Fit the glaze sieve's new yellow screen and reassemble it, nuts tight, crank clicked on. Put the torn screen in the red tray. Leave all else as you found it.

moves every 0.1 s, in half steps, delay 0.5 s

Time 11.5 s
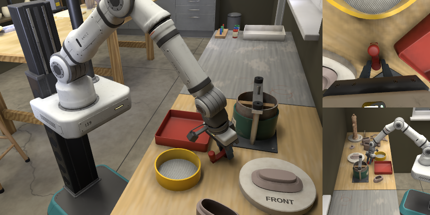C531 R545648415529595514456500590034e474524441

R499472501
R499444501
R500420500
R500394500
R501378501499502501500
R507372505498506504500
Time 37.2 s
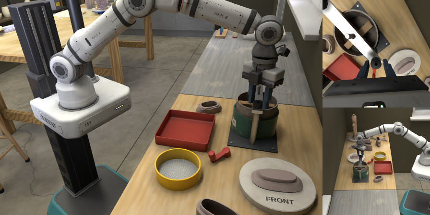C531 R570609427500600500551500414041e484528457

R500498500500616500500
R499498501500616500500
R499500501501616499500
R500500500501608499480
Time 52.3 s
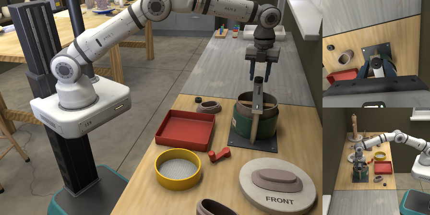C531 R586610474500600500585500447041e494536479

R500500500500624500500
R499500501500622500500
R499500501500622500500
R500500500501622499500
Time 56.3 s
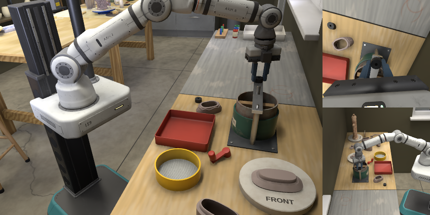C531 R586610474499600500599501511030e494536479

hold
hold
hold
R499498501501548499511
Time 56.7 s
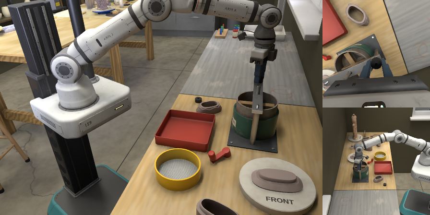C531 R586610474499600500554501584030e494536479

R499498501501598499500
R499498501500622500500
R500498500500624500500
R500500500500624500500
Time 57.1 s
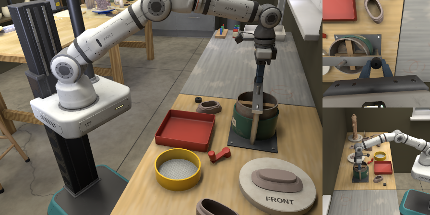C531 R586610474500600500524500597030e494536479

R500500500501624499500
R500500500501622499500
R500500500500622500500
R500500500500624500500
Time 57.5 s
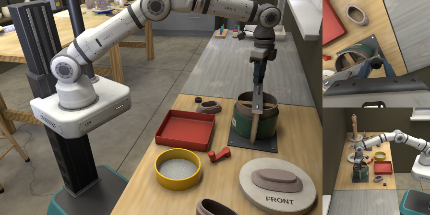C531 R586610474500600500572500570041e494536479

R500500500500624500500
R499498499500622500500
R499500499500622500500
R500500500500624500500
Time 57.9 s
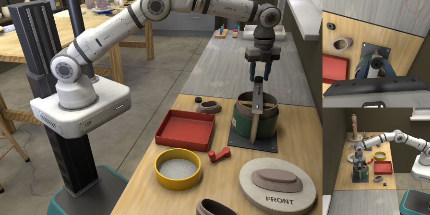C531 R586610474500600500599500489041e494536479

R500500500501624499500
R499498501501622499500
R499498501500622500500
R500500500500622500500
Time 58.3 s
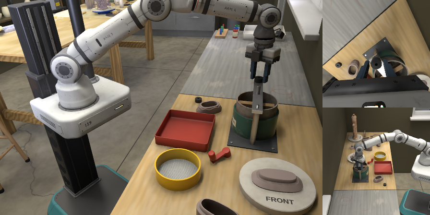C531 R586610474500600500554500416041e494536479

R500502500500624500500
R500498500501624499500
R500498500501622499500
R500500500500622500500
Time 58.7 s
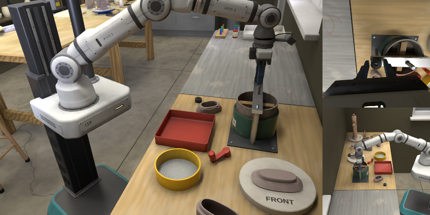C531 R586610474500600500469500405041e494536479

R500500500500624500500
R500500500500624500500
R499498501501622499500
R500500500501622499500
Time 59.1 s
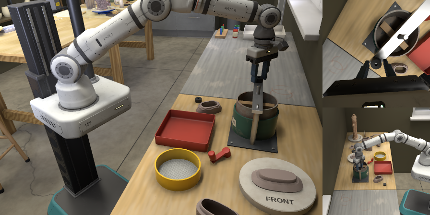C531 R586610474500600500407500464041e494536479

R500498500500614500483
R500500500500574500500
R500500500500522500500
R500498500500456500500
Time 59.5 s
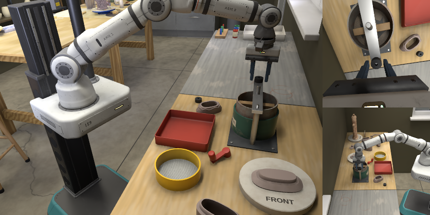C531 R586610474500600500413500550041e494536479

R499498501500406500500
R500498500500380500500
R500498500500376500492
R500498500500376500500
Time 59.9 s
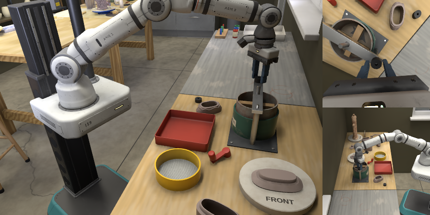C531 R586610474500600500470500595035e494536479

R500498500500378500500
R500498500500378500500
R500498500499376499500
R500498500499376499500
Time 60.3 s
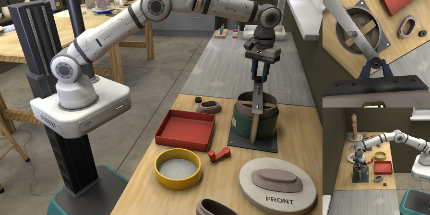C531 R586610474500600500426500567031e494536479

R500498500500376500500
R500498500500378500500
R500498500499378499500
R500498500500376500500
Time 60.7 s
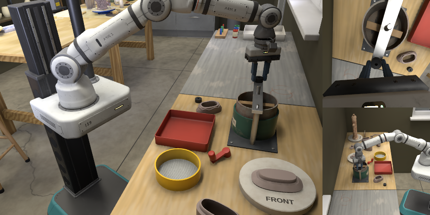C531 R586610474500600500401500485031e494536479

R500498500500376500500
R500498500499378499500
R500498500499378499500
R500498500500376500500
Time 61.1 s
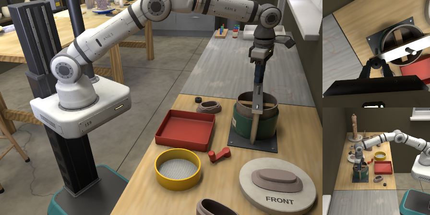C531 R586610474500600500449500414031e494536479

R500498500500376500500
R500498500499376499500
R500498500499378499500
R500498500500378500500
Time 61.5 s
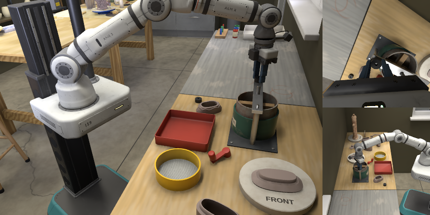C531 R586610474500600500534500406031e494536479

R499498501500376500500
R499498501499376499500
R499498501500376500500
R499498501500378500500
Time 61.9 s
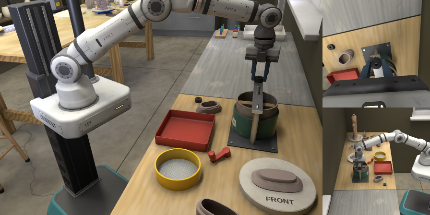C531 R586610474500600500595500468031e494536479

R499498501500386500500
R499498501500426500500
R499498501500470500500
hold
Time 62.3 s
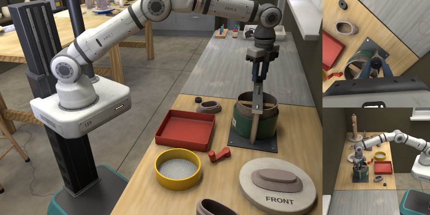C531 R586610474500600500585500553031e494536479

hold
R499498501500550500510
R499498501500598500500
R499498501500622500500
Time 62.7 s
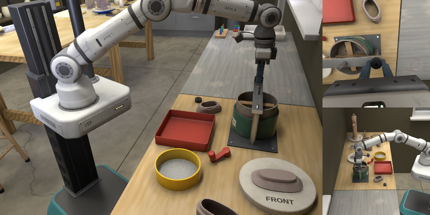C531 R586610474500600500526500596031e494536479

R500498500500624500500
R500500500500624500500
R500500500500624500500
R500500500500622500500
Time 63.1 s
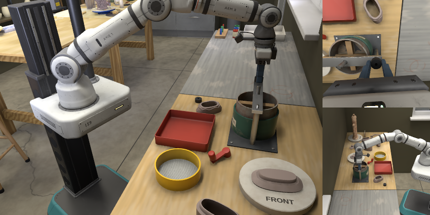C531 R586610474500600500535500594031e494536479

R500500500500622500500
R499500499500624500500
R499500499500624500500
R500498500500622500500
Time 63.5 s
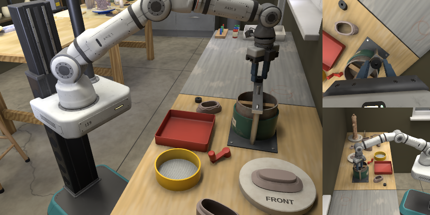C531 R586609474500600500595500532041e494536479

R500500500500622500500
R499500501500622500500
R499500501500624500500
R500498500500624500500
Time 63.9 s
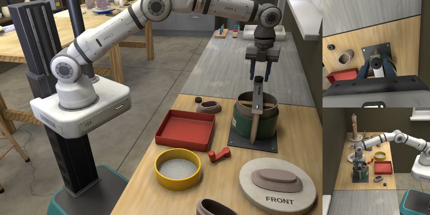C531 R586610474500600500585500447041e494536479

R500500500500622500500
R500500500500622500500
R500500500499624499500
R500498500499624499500
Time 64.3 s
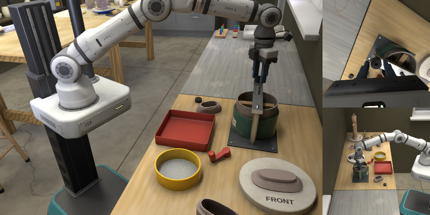C531 R586610474499600500513500401041e494536479

R500498500501622499500
R500498500501622499500
R500500500500624500500
R499500501500624500500
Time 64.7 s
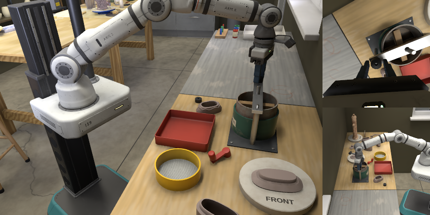C531 R586610474499600500431499427041e494536479

R500500500500622500500
R500500500500622500500
R500500500500614500483
R499500501500574500500
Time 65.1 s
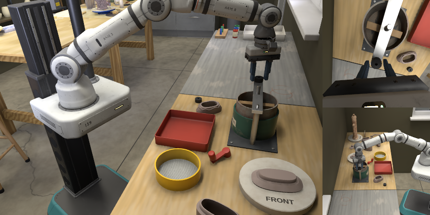C531 R586609474500600500400500507041e494536479

R499498499500522500500
R500498500500456500500
R500500500500406500500
R500500500499380499500
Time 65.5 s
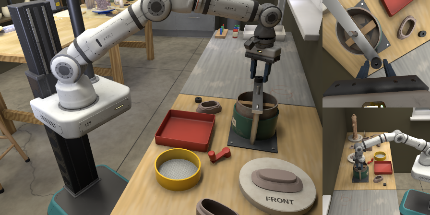C531 R586609474499600500443500582041e494536479

R500498500500376500500
R500498500500376500500
R500498500500378500500
R499498501500378500500
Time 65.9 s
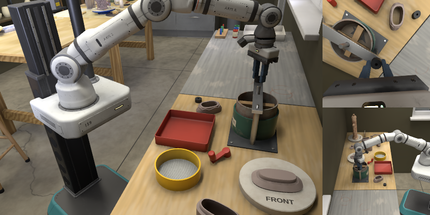C531 R586609474499600500460500592031e494536479

R499498501500376500500
R499498501500376500500
R499498501500376500500
R499498501500378500500
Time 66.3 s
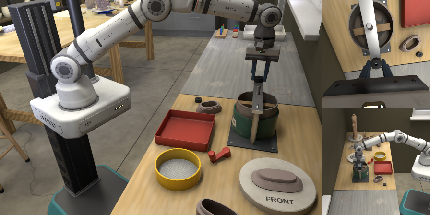C531 R586609474500600500404500528030e494536479

R499498501500378500500
R499498501500376500500
R499498501500376500500
R499498501500378500500
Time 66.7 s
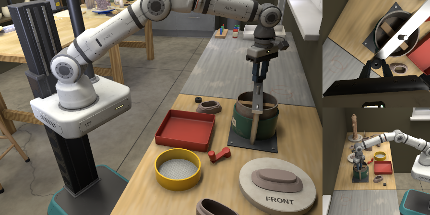C531 R586609474500600500417500444030e494536479

R499498501500378500500
R499498501500376500500
R500498500500376500500
R500498500500376500500
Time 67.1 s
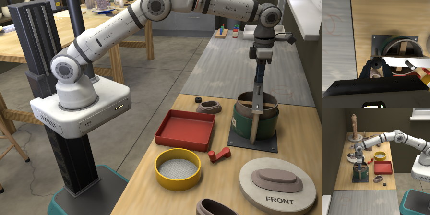C531 R586609474500600500491500400030e494536479

R500498500500378500500
R500498500500378500500
R500498500499376499500
R500498500499376499500
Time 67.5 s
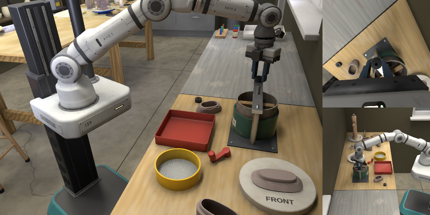C531 R586609474500600500572500430030e494536479

R500498500500376500500
R500498500500378500500
R500498500500386500500
R500498500500426500500
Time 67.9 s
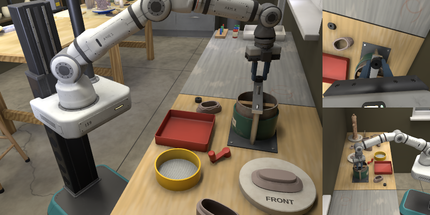C531 R586609474500600500599500511030e494536479

R500498500500470500500
hold
hold
hold
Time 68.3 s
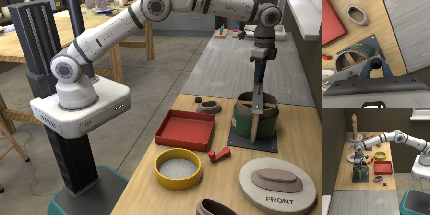C531 R586609474500600500554500584030e494536479

hold
R500498500500546500511
R500498500499594499500
R500498500499616499500
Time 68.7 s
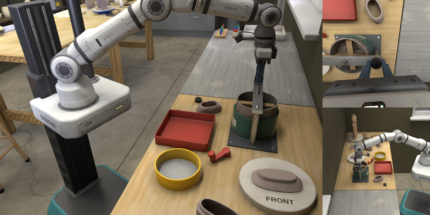C531 R586609474499600500524500597030e494536479

R500500500500616500500
R500500500500616500500
R500500500500616500500
R499500501500616500500
R499500501500616500500
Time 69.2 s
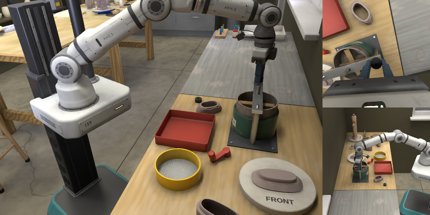C531 R586609474500600500562500579036e494536479

R500500500500616500500
R500500500501616499500
R499500499501616499500
R499498499500616500500
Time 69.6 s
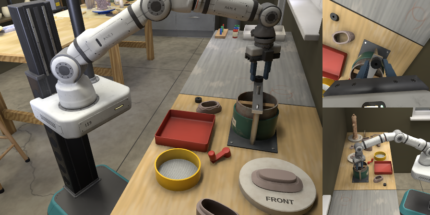C531 R586609474500600500600500507041e494536479

R500498500500616500500
R500500503500616500500
R499500501500616500500
R500500500500616500500
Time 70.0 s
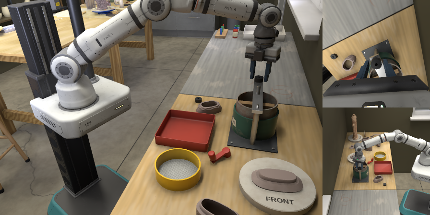C531 R586609474500600500572500431041e494536479

R500500500501616499500
R500500500501616499500
R499498499500616500500
R500498500500610500480
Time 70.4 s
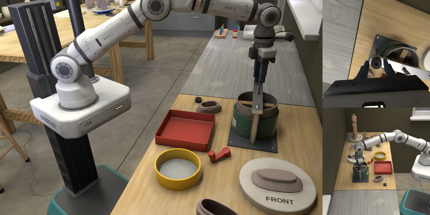C531 R586609474500600500497500400041e494536479

R500500500500570500500
R500500500501520499500
R500500500500458500500
R500500500500410500500
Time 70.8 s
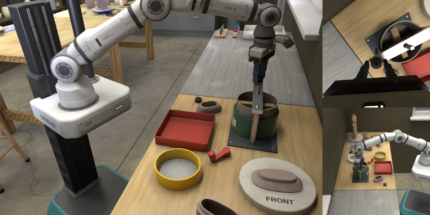C531 R586609474500600500424500435041e494536479

R500500500500388500500
R500500500500384500500
R500500500500384500500
R500500500500384500500
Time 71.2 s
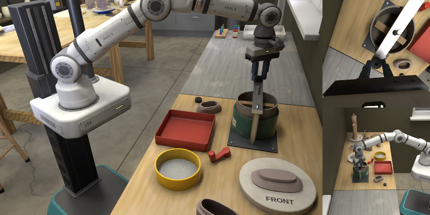C531 R586609474500600500405500467031e494536479

R500500500500384500500
R500500500500384500500
R500500500500382500500
R500500500500382500500
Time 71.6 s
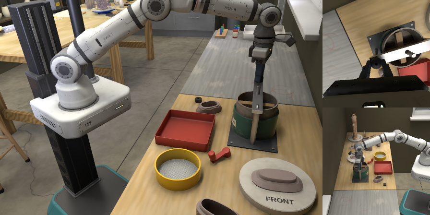C531 R586609474500600500457500410031e494536479

R500500500500384500500
R500500500500384500500
R500500500499384499500
R500500500499384499500
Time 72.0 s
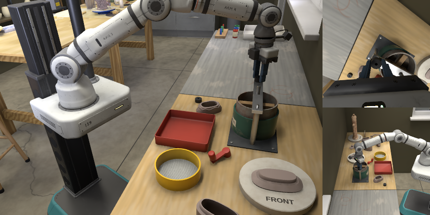C531 R586609474500600500538500407031e494536479

R500500500499384501500
R500500500500384500500
R500500500499384499500
R500500500499384499500
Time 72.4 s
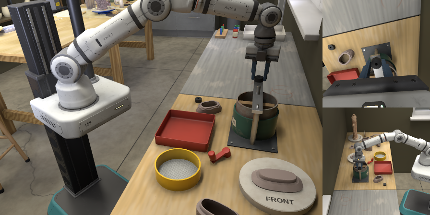C531 R586609474500600500594500467031e494536479

R500500500500382500500
R500498500500390500500
R500496500500430500500
R500494500
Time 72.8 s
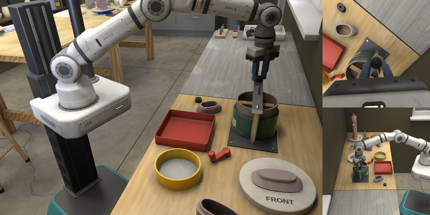C531 R586609474500600500588500547031e494536479

R499494501500496500500
hold
hold
hold
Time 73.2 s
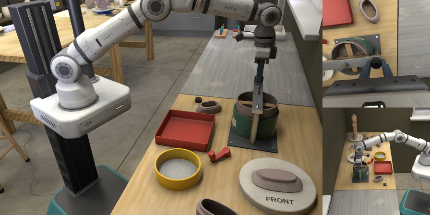C531 R586609474500600500528500596031e494536479

R500490500
R500480500
R500472500500508500500
R497468503500520500500
R495468512500534500500
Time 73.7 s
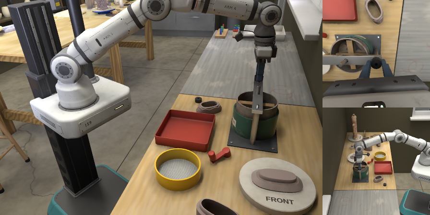C531 R586608474500600500524500597031e494536479

R489474526500544500500
R479496546500552500500
R473522562500558500500
R468548575500568500500
